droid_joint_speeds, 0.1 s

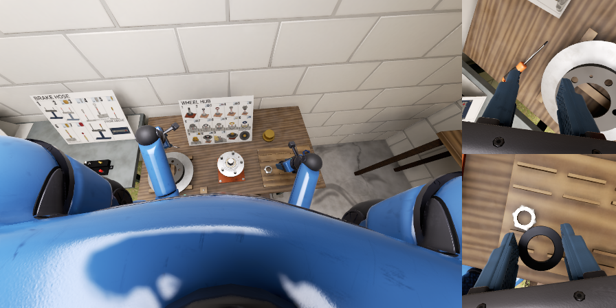R joints 17 -16 119 16 -89 132, 390 -248 146, 31 19 -93, 54 -84 1, 50. L joints 21 -8 129 0 -97 100, 425 350 246, 39 16 -91, -77 -48 -41, 44. Torso joints 823. Base. Camera 89 5 917, 40 3 -92, 8 -100 0

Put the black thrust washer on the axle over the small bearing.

[-0.83, -0.02, 0.30, -0.11, -0.14, 0.54, 0.56, 0.00, 0.00, 0.00, 0.00, 0.00, 0.00, 0.53, 0.000, 0.000, 0.000, 0.00]
